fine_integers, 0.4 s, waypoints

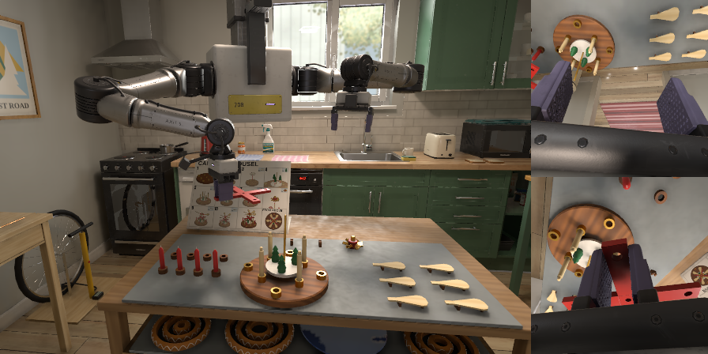R 407 -197 1118, 0 0 -100, -99 -17 0, 21. L 406 204 1287, 5 -10 -99, 70 71 -3, 90. Base. Camera 1216 -350 1360, -92 31 -23, 33 95 -1
40697,-19737,111818,23960,-20232,6,2148,40574,20358,128710,11554,28276,-1064,9000,0,0,0

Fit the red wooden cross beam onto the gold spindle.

48192,-12737,112640,24374,-19882,86,1190,40580,20370,128715,11554,28274,-1075,9000,1,2,0
